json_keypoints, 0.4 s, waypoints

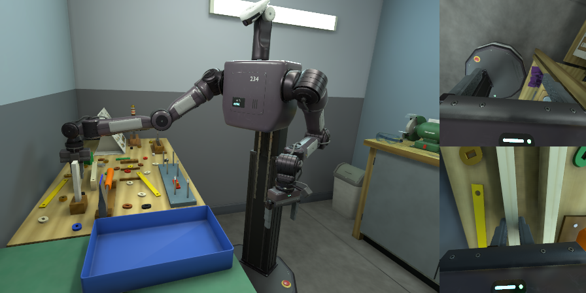R 578 -556 820, 0 0 -100, -90 44 0, 19. L 222 240 785, 0 0 -100, 93 -36 0, 110. Base. Camera 976 553 1252, -75 -61 -26, -64 77 5
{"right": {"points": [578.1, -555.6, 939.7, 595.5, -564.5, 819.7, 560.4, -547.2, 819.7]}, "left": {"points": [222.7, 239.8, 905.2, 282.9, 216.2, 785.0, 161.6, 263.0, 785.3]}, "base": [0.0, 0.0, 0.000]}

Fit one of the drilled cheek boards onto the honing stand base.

{"right": {"points": [577.6, -555.1, 978.0, 586.6, -559.8, 858.0, 568.3, -550.8, 858.1]}, "left": {"points": [222.6, 239.5, 906.6, 282.9, 215.9, 786.4, 161.6, 262.6, 786.7]}, "base": [-0.1, 0.0, 0.000]}
